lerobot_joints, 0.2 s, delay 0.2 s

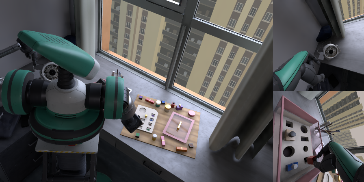R joints 14 22 -36 105 -16 -90 40, 449 -198 891, -8 -37 -92, 98 -21 0, 3, tips 15 33 125, 16 58 126, 6 45 64, -10 42 57, -22 41 52. L joints 71 77 -63 125 60 -78 58, 453 281 1142, 0 -1 -100, -99 -17 0, 23, tips 15 -21 124, 15 -73 126, 7 -44 74, -10 -40 66, -22 -39 60. Torso joints 382. Base. Camera -741 -182 2046, 73 -11 -67, -4 -99 13
{"right_j1.pos": 13.6, "right_j2.pos": 22.4, "right_j3.pos": -36.4, "right_j4.pos": 105.0, "right_j5.pos": -15.7, "right_j6.pos": -90.4, "right_j7.pos": 39.9, "right_grip.pos": 3, "right_thumb_x.pos": 15.3, "right_thumb_y.pos": 33.4, "right_thumb_z.pos": 124.6, "right_index_x.pos": 15.9, "right_index_y.pos": 57.7, "right_index_z.pos": 125.9, "right_middle_x.pos": 6.5, "right_middle_y.pos": 44.9, "right_middle_z.pos": 64.4, "right_ring_x.pos": -9.9, "right_ring_y.pos": 42.5, "right_ring_z.pos": 57.1, "right_little_x.pos": -21.8, "right_little_y.pos": 40.8, "right_little_z.pos": 51.9, "left_j1.pos": 71.4, "left_j2.pos": 76.9, "left_j3.pos": -63.5, "left_j4.pos": 125.5, "left_j5.pos": 59.6, "left_j6.pos": -78.0, "left_j7.pos": 58.5, "left_grip.pos": 24, "left_thumb_x.pos": 14.9, "left_thumb_y.pos": -20.7, "left_thumb_z.pos": 124.2, "left_index_x.pos": 14.8, "left_index_y.pos": -73.3, "left_index_z.pos": 125.7, "left_middle_x.pos": 6.5, "left_middle_y.pos": -43.9, "left_middle_z.pos": 73.7, "left_ring_x.pos": -10.1, "left_ring_y.pos": -40.3, "left_ring_z.pos": 66.0, "left_little_x.pos": -21.5, "left_little_y.pos": -39.2, "left_little_z.pos": 59.6, "t1.pos": 381.6, "forward.pos": 0.0, "left.pos": 0.0, "turn_left.pos": 0.0}

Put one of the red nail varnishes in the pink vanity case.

{"right_j1.pos": 13.4, "right_j2.pos": 21.9, "right_j3.pos": -36.5, "right_j4.pos": 103.8, "right_j5.pos": -16.5, "right_j6.pos": -89.9, "right_j7.pos": 41.0, "right_grip.pos": 0, "right_thumb_x.pos": 15.9, "right_thumb_y.pos": 41.9, "right_thumb_z.pos": 122.5, "right_index_x.pos": 17.2, "right_index_y.pos": 49.5, "right_index_z.pos": 123.4, "right_middle_x.pos": 6.5, "right_middle_y.pos": 44.8, "right_middle_z.pos": 65.0, "right_ring_x.pos": -9.9, "right_ring_y.pos": 42.6, "right_ring_z.pos": 57.5, "right_little_x.pos": -21.5, "right_little_y.pos": 40.8, "right_little_z.pos": 51.8, "left_j1.pos": 71.4, "left_j2.pos": 76.9, "left_j3.pos": -63.5, "left_j4.pos": 125.5, "left_j5.pos": 59.6, "left_j6.pos": -78.0, "left_j7.pos": 58.5, "left_grip.pos": 25, "left_thumb_x.pos": 15.1, "left_thumb_y.pos": -20.9, "left_thumb_z.pos": 124.2, "left_index_x.pos": 14.7, "left_index_y.pos": -72.9, "left_index_z.pos": 125.7, "left_middle_x.pos": 6.5, "left_middle_y.pos": -44.0, "left_middle_z.pos": 74.0, "left_ring_x.pos": -10.1, "left_ring_y.pos": -40.5, "left_ring_z.pos": 65.4, "left_little_x.pos": -20.7, "left_little_y.pos": -39.3, "left_little_z.pos": 59.6, "t1.pos": 381.7, "forward.pos": 0.1, "left.pos": 0.1, "turn_left.pos": 0.0}
